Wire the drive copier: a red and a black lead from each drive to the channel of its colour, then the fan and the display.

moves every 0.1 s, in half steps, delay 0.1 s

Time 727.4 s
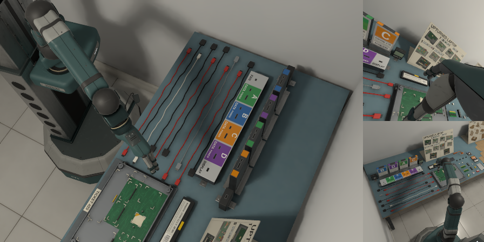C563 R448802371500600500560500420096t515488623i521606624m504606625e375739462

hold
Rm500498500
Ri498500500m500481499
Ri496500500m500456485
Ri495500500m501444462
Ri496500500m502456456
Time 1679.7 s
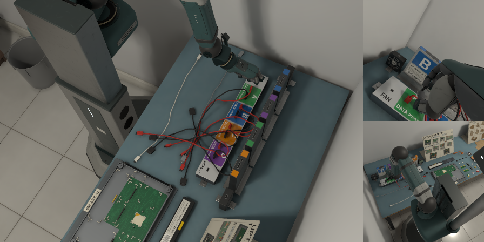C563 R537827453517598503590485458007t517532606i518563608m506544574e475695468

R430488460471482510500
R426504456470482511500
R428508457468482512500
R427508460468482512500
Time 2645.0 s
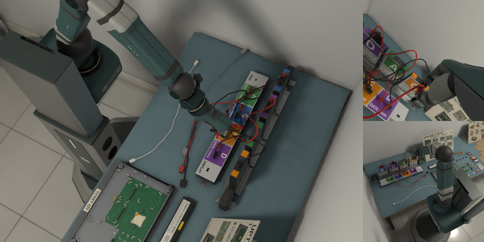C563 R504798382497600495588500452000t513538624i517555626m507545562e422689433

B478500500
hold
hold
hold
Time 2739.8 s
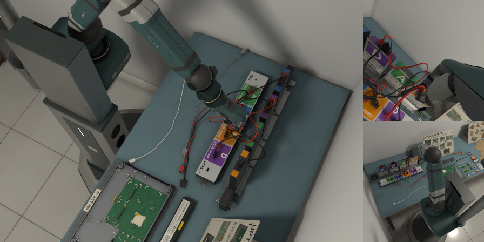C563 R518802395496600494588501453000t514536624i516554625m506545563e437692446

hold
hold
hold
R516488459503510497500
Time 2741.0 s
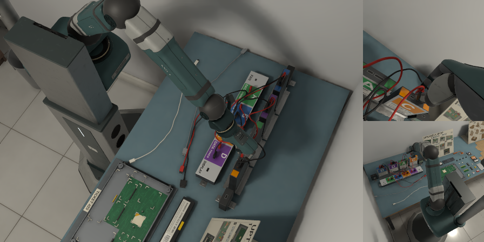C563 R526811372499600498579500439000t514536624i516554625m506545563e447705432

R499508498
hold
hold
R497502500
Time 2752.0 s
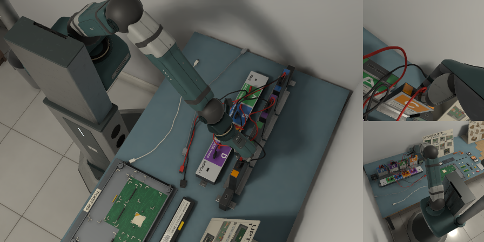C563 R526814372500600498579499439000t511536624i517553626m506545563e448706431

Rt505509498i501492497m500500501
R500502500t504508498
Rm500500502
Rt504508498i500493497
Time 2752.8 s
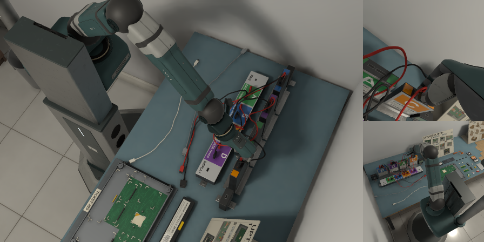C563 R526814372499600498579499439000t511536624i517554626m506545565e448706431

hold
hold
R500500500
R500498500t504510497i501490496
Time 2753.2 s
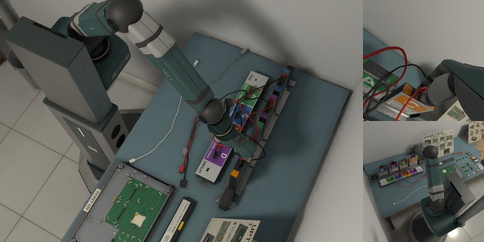C563 R526814372499600498579499439000t512536624i517554626m506545566e448706431

R500496500t504511497i501489496m500500498
R500494500
Rm500500498
hold
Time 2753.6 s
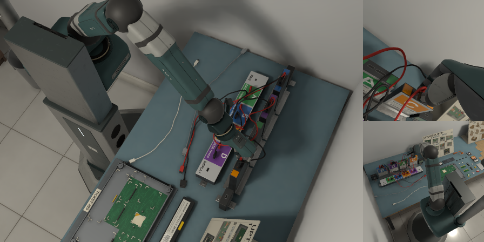C563 R526813372499600498579499439000t512536624i516553626m506545564e447705432

Rm500500499
hold
R494496499
R470480504493496501500
R442466508487494500500
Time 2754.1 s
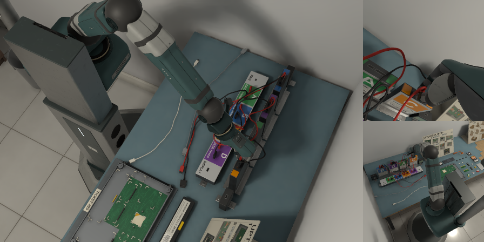C563 R523811372499600496580498440000t512536624i516553626m506545563e445703433

R419476511486496498500
R409502509490500500500
R417538505496506501500
R433564503500510500500
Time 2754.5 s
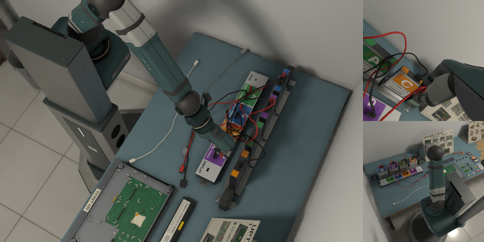C563 R506811374500599488580493440000t512536624i516553626m506545563e437696436

R450580502503510497500
R467582501503510497500
R479576499
R487564497
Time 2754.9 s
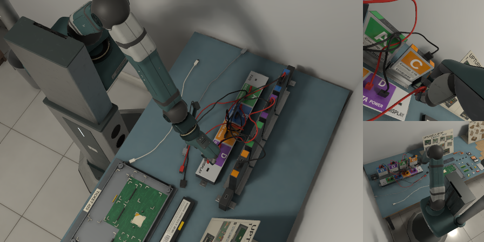C563 R498828375501600490576493435000t512536624i516553626m506545563e441703429

R494548499
R497534500
R497520500500500500500
hold
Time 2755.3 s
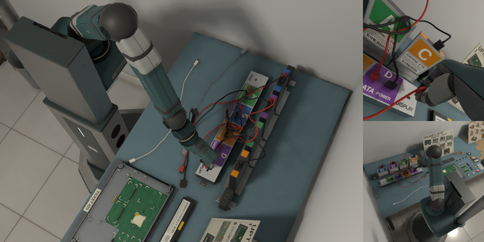C563 R497836374501600490576493435000t512536624i516553626m506545563e444708425

hold
hold
R504506502500498500500
R505516503498496501500
R505526503497494503500t503511497i502489496
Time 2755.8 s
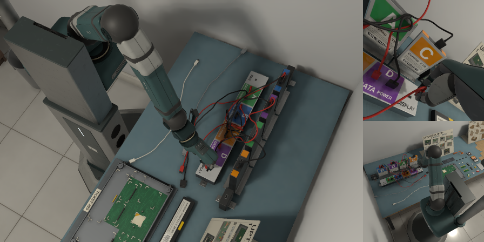C563 R498838375500599490576493436000t512536624i516553626m506545563e445709424

R505532503
R504522502498498501500
hold
hold
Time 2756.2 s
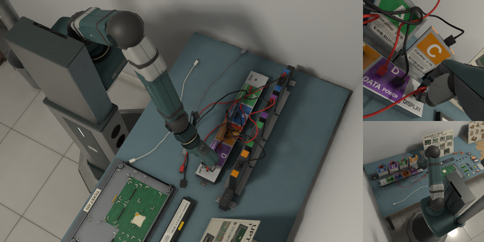C563 R498842375499599488578493438000t511536624i517553626m506545563e447712423

hold
R500496500502504496500
R498494501501510492500
R496496501501512489500
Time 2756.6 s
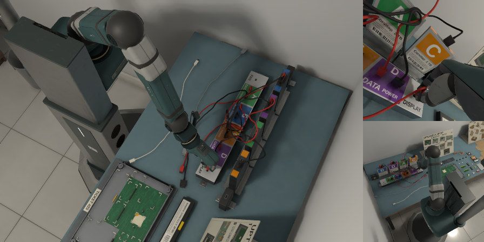C563 R498842375502599489576491435000t511536624i517553626m506545563e447712423

R497498500501510489500
R497500500
R498500501500502497500
R500500500
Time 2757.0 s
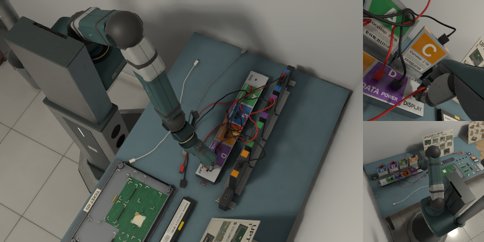C563 R498841375507599489572488432000t511536624i517553626m506545563e447712423

hold
hold
hold
R500500500504500502500
R502500499505502503500
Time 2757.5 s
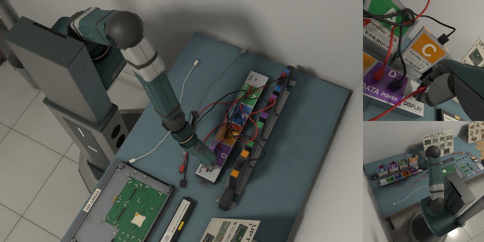C563 R498842375506599490572489431000t511536624i517553626m506545563e447712423

R500500497508502504500
R500500497507502505500
R500500497504502502500
hold
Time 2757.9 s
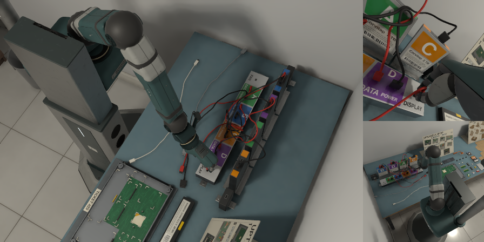C563 R498842375504600495571493430000t511536624i517553626m506545563e446712423

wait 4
R500502500
hold
R500502500
hold
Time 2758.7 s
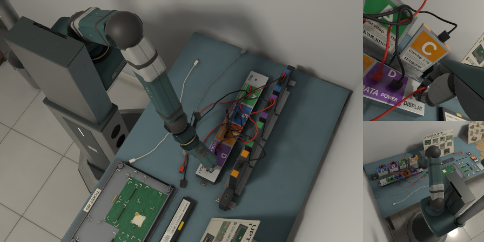C563 R498842375504600495571493430000t511536624i517553626m506545563e447712422

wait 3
R497502500
R497504500
R500506500
hold
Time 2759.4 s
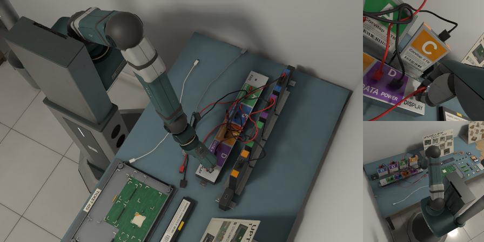C563 R498843375504600495571493429000t511536624i517553626m506545563e447712422

R500502500
hold
hold
R500502500
R500504500
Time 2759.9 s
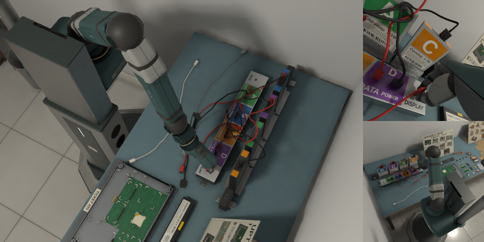C563 R498843375504600495571493429000t511536624i517553626m506545563e447713422

hold
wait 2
R500502500
R500504500
hold
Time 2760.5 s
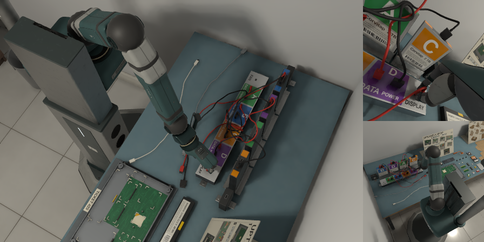C563 R498844375504600495571493429000t511536624i517553626m506545563e447713421

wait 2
Rt502506498i501495498
Rt500501500i500499500
R498498501t500498500i500502500
Rt500495500i499504500
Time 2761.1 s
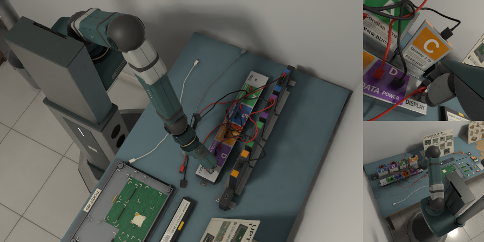C563 R498844375504600495571493429000t511535624i517555627m506545563e447713422

R498498501t502490500i499511499m500499503
Rt503488499i498517498m500500506
Rt504494500i499513498m500500506
Rt502500500i499506499m500500507
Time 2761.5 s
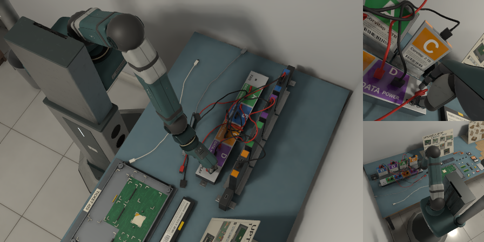C563 R498844375504600495571493429016t513524624i516567625m507544568e447713422

Ri500500501
Rm500499504
R498498501t501501500i500498500m500500502
R500486503m500500502
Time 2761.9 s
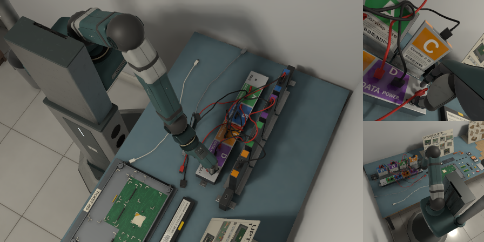C563 R498844375504600495571493429013t515527624i515567626m507543573e447713422

R501472502
R505458506
R507448512502498499500
R514440524502496499500
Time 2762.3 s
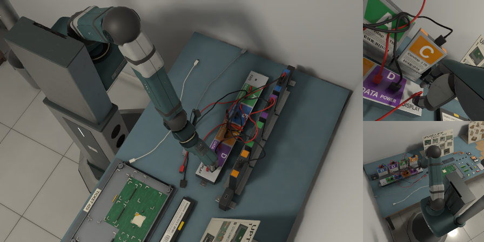C563 R499836376504600495571493430013t515527624i515566625m507544574e444707426

R523438538503494497500
R535456556502488499500
R545478572500482500500
R550496578500480500500
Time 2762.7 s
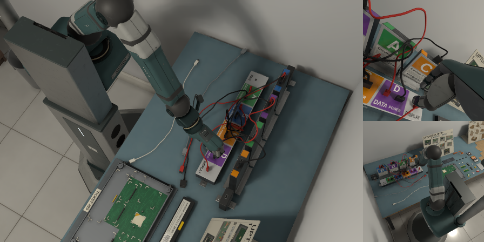C563 R505826387505600496576493436013t515527624i515566625m507544574e443701434

R546504576498480501500
R529504551498486501500
R512502521
hold
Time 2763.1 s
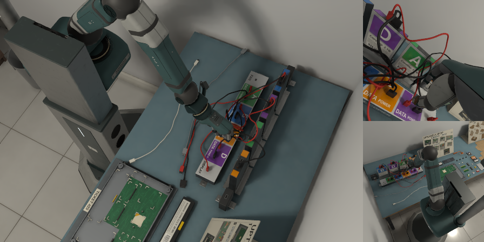C563 R511827398505600495583493444013t515527624i515566625m507544574e446700438

hold
hold
R501500502
R501500502
R503500503500500500500
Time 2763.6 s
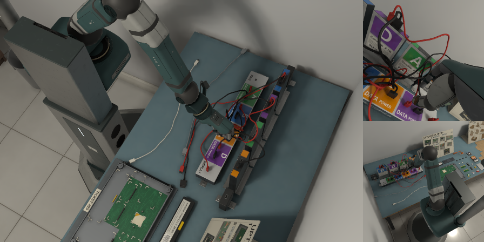C563 R511827398505600496583493444013t515527624i515566625m507544574e446701438

hold
hold
hold
B496500500
B486500500
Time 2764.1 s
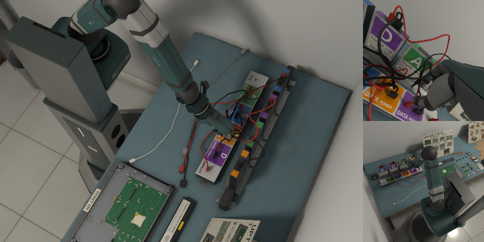C563 R512827398505600496583493444013t515527624i515566625m507544574e446701438

B472500500
B459500499
B448500499
B441500499
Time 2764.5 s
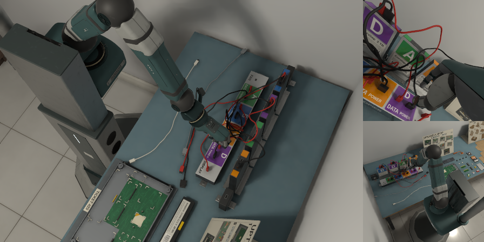C563 R505827386505600496583493444013t515527624i515566625m507544574e438701424

B440500499
B443500499
B449500499
B458500499
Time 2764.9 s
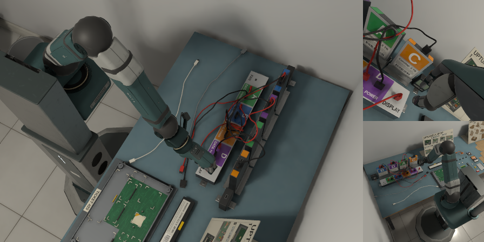C563 R493827364505600496582493444013t515527624i515566625m507544574e426701403

R500500500 B471500499
B486500500
hold
hold
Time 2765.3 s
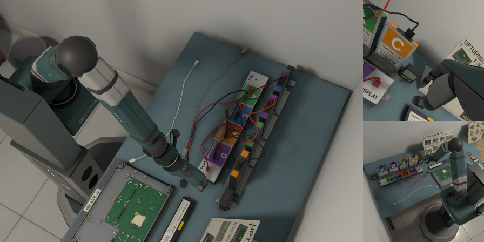C563 R487827355505600496582493444013t515527624i515566625m507544574e422701396

hold
hold
hold
hold
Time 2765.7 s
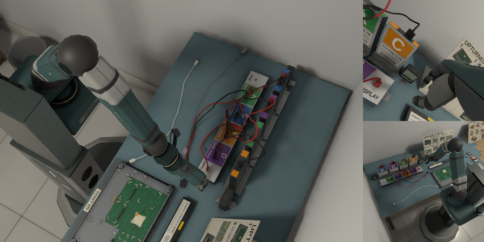C563 R488827355505600496582493444013t515527624i515566625m507544574e422701396

R517506537500490500500
R534514570500482500500
R537534571500484500500
R527548553503492497500
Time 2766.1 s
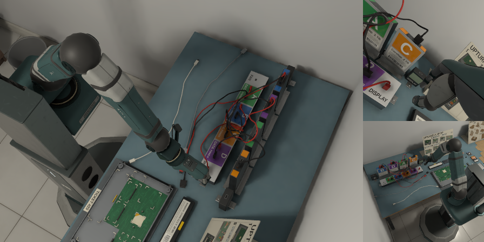C563 R492829364505600496587493450013t515527624i515566625m507544574e427702399

R518550535503496497500
R510542522503498497500
R506524513
hold
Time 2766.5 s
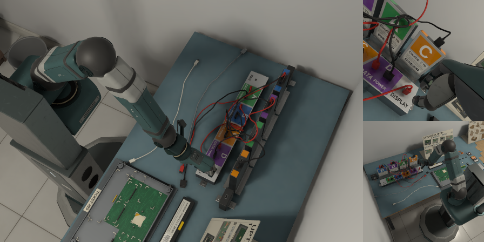C563 R495839371507600498588493453013t515527624i515566625m507544574e433708399

R500500500
hold
hold
hold
hold
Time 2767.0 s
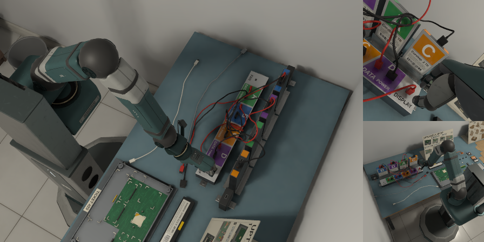C563 R495839371507600498588493452013t515527624i515566625m507544574e433708399

R499500498500500500500
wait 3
R504510505503500503500t500503499i500498499
R508522509504498505500t501509498i501491498m500500498
R509522511t500504499i500496499m499500500
R507516512t500509498i501492498m500500497
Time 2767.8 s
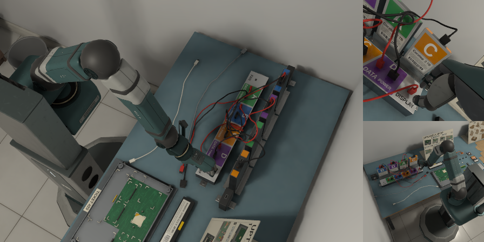C563 R496842372505600500588496453006t516532623i516562624m507544573e435711398

R503508510503500500500t500498501i500502501m500500501
R503502507t500506499i501495499m500500499
R503500503t500498501i500502501m500500502
Rt501509498i501492498m500500499
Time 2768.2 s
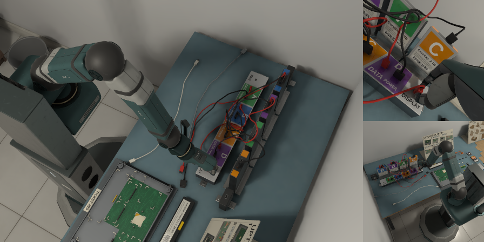C563 R497844374505600501588496453001t516535623i516559624m506543573e436711399

Rt500499501i499502501m500500501
Rt500506499i500495499m500500499
Rt501513495i502488495m500500497
Rt502518493i503483493
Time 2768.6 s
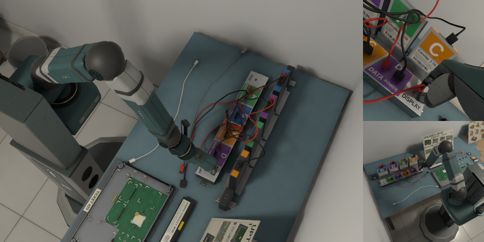C563 R497844374505600501588496453000t516537623i516557624m506543573e436711399

Rm500500497
Rt502517493i503483493m500500497
Rm500500497
Rt502518493m500500497
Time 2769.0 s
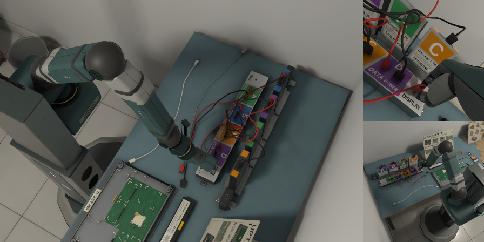C563 R497844374505600501588496453000t516539623i517556624m507544569e436712399

Rm500500497
hold
Rm500500497
hold
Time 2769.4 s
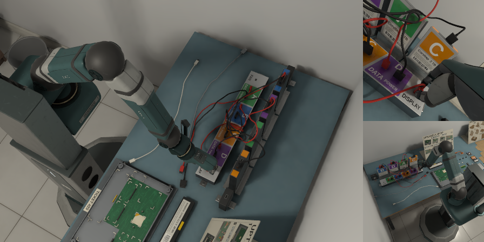C563 R497844374505600501588496453000t516539623i518556624m507544565e436711399

hold
Rm500501499
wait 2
R500498500
R500494500
R500492500
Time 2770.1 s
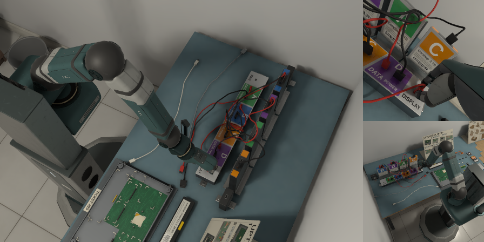C563 R497843374505600501588496453000t516539623i518556624m507545563e436711399

R500492500
R500494500
R500494500
R500494500
